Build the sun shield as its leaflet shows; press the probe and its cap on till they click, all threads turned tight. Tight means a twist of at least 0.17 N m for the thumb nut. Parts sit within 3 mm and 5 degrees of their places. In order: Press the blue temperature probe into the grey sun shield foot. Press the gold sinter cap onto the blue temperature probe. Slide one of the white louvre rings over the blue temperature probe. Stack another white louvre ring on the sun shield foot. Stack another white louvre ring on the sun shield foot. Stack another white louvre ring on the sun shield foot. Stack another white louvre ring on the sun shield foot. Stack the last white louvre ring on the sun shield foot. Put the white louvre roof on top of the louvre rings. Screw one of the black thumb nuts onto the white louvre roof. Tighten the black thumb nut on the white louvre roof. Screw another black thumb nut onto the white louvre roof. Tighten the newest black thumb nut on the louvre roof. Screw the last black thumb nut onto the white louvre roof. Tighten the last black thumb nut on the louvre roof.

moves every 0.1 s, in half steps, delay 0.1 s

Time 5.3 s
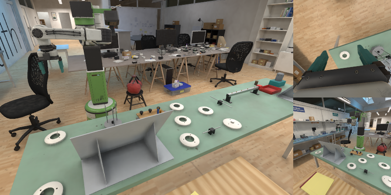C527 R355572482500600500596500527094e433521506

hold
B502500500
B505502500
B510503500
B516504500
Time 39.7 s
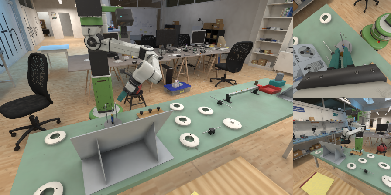C527 R457604447436577505509500600014e499554527

R442568505
R448562504
R466552504
R484540502
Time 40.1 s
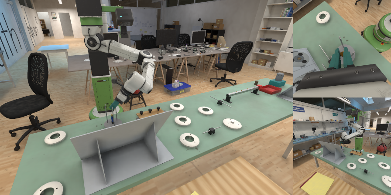C527 R446619448436577505509501600014e496563526

R496520500
R500506500
hold
hold
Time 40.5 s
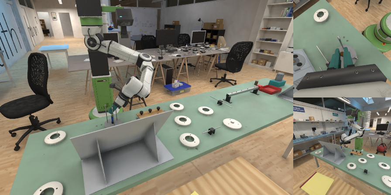C527 R445623448436577505509501600014e495565526

R500506502
R500514502
R500516502e500502498
R500516500
R500514500
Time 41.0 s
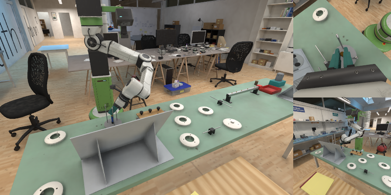C527 R445626449436577505509501600014e495566526

R500514500
R500514500
R500516500
hold
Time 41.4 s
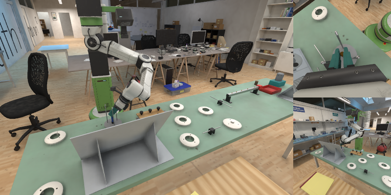C527 R445628449435576505509501600014e495567526

hold
R500506502
R500498502
R498496500
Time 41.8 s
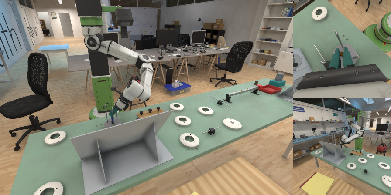C527 R445628449436576505509501600014e495567526

hold
R500494500
hold
R500496500500500500510
R500496500500500500507
R500498500
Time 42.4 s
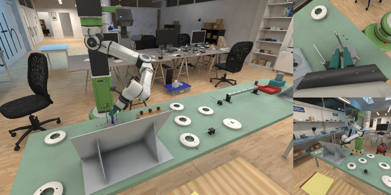C527 R445628449437577506509500600014e495567526

hold
hold
hold
hold
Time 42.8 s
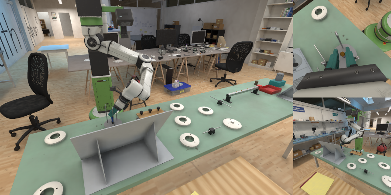C527 R445627449436577505509501600021e495567526

hold
hold
R506482499
R514462498
R536440498e515460504
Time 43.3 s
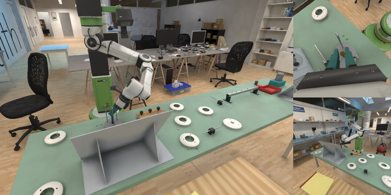C527 R447624449436577505509500600021e495565526

R556426496
R568418496
R570420498500498502521
R575436508500486502500e511462527
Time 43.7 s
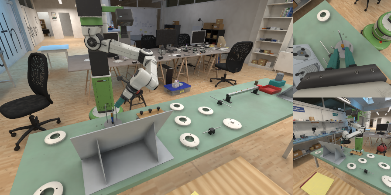C527 R460607448436577505508501600021e499555527

R577460519502474502500e508474549
R570488532502468502500e503494562
R560510535500464502500e496510573
R557518538500462502500e492516573
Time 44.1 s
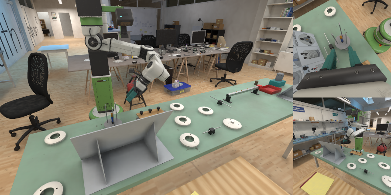C527 R476603453435576491485500599042e500552540

R557518538502462502500e488514572
R557520538502462502500e486516568
R555520538500462502500e483514566
R557520538500462502500
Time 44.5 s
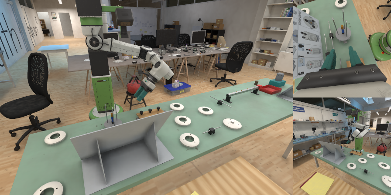C527 R488607462439575473458498591042e497556555

R559518538502462502500
R559520538502462502500
R559520538500460502500
R559518540500460502500e478510551
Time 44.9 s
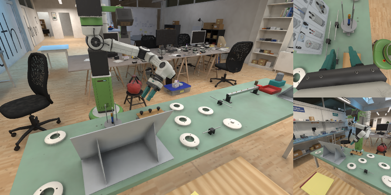C527 R501612470448574457433497574042e492559567

R559518540500462502500e479506545
R559518540502462502500
R559520540502462502500
R559520540500462502500
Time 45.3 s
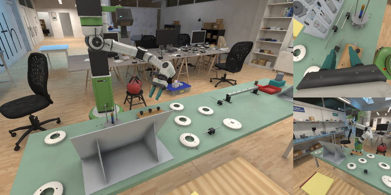C527 R514616478462574445415495552042e487561576

R561518539500462502500
R561518541502462502500e481506528
R561520541502462502500e485504524
R561520543500462502500e484506522
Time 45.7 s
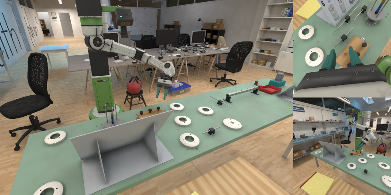C527 R528620487477574437404492526042e483563582

R561518541500462502500
R561518541502460502500
R561520543502460502500
R561520543500462502500
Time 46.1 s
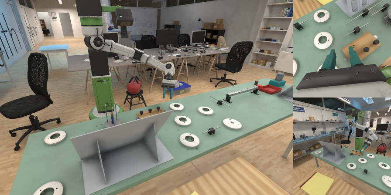C527 R541625496495574433401490497042e480565586

R561520543500462502500e493502509
R559518544502462502500
R562518545502462502500
R562520545502462502500
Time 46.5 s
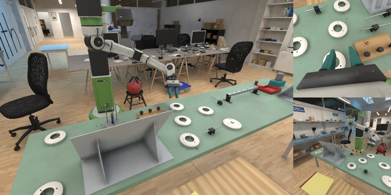C527 R555629506513575435406489469042e479566587

R560522546502462502500
R557530544502462502500
R553540540500466502500
R533544526500478500500
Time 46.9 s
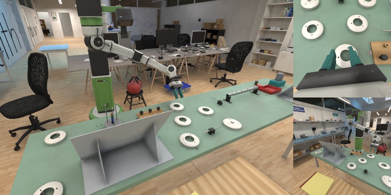C527 R567636515528576441418487444042e479569585

R515540512502490500500e500518484
R504524504502496500500e501506492
hold
hold
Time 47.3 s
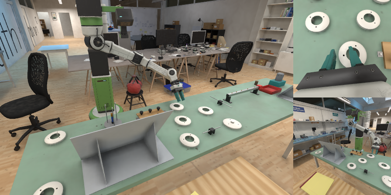C527 R569641517531576443421487440042e479571583

hold
R498512498
R498522498
R498528498
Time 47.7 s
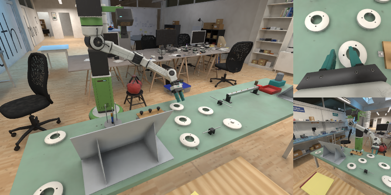C527 R569644516531576443421488440042e479573582

R500528502
R500528500
R500524500
R498514500
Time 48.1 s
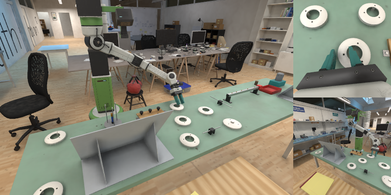C527 R569650516531576443421488440042e478577578

hold
hold
R500500500500500500460
R500500500500500500460
R500500500500500500460
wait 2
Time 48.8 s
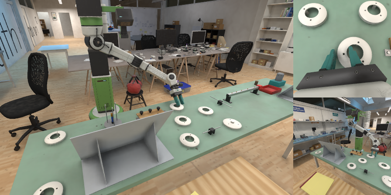C527 R569650517531576443421488440039e478577578

R500498500500500500465
hold
hold
hold
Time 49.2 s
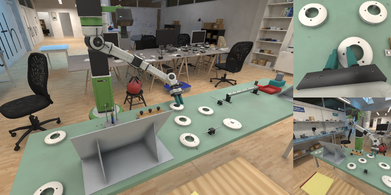C527 R569650517531576443421488440028e478577578

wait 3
R500480500
R498456498
R493430495500504500500e506452534
R481416488500510500500e505442540
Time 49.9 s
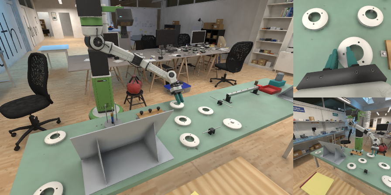C527 R568642516531576443420488441028e479572583

R458418471500518500500e498450538
R434432455498528500500e494462533
R421444445498534498500
R417448443500536500500
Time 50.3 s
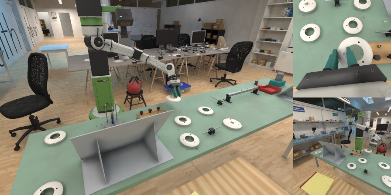C527 R556626508521576438411489456028e478562590

R415452439500538500500
R415452441500538500500e505476506
R413452441498538500500e506476503
R413450441498538500500e512476497
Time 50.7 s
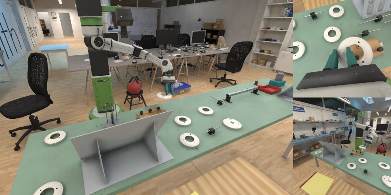C527 R537616495504576435402489482028e479557592

R415452441498536500500e515480490
R415450441500536500500e519476486
R415452441500538500500e522478479
R415452443500538500500e525474475
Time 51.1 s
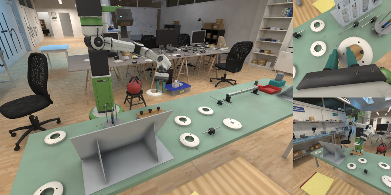C527 R519606483486576436401490509028e482551589

R415452445500536500500
R415452445500536500500
R415452443498536500500
R415454445498536500500e531476454
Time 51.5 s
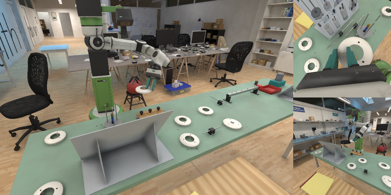C527 R500595471470576442407490536028e488547582

R415458445500536498500
R415466445500538498500
R413476443500538500500
R413488443500536500500e530494424
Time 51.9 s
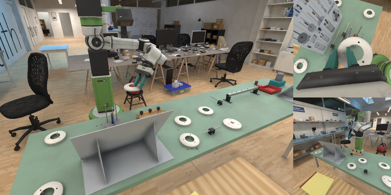C527 R481588459456576453421491560028e495543569

R411504446500536500500e527500416
R413518445498538500500e522512411
R415530445498536500500
R419538447498534500500
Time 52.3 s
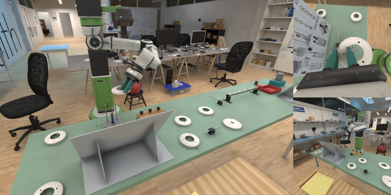C527 R462591447445576466440492580028e500545549

R428544454500532500500
R441546462500526500500
R463542478500514498500
R485536492500506498500
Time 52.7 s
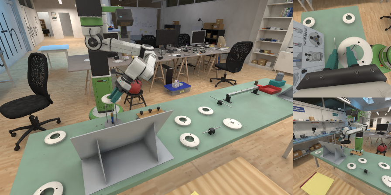C527 R450601439440576477456492590028e500552534

R498522498
R500508500
hold
hold
R500508500
